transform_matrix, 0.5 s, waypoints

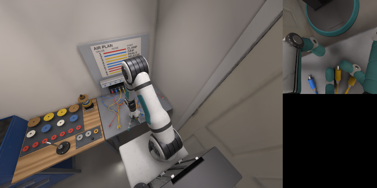R 365 14 21, -39 -6 -92, 91 14 -40, 38, tips 0 -27 133, 113 -37 129, 16 22 132, -16 22 133, -112 -37 129. Base. Camera 11 153 880, 57 -29 -77, -45 -89 0
matrix: -0.158 0.907 -0.391 0.365 0.987 0.145 -0.064 0.014 -0.001 -0.396 -0.918 0.021; gripper: 0.038; thumb: 0.000 -0.027 0.133; index: 0.113 -0.037 0.129; middle: 0.016 0.022 0.132; ring: -0.016 0.022 0.133; little: -0.112 -0.037 0.129
base: 0.000 0.000 0.000

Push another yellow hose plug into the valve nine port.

matrix: -0.057 0.914 -0.401 0.372 0.998 0.052 -0.022 0.014 0.001 -0.402 -0.916 0.011; thumb: 0.000 -0.026 0.133; little: -0.113 -0.036 0.129
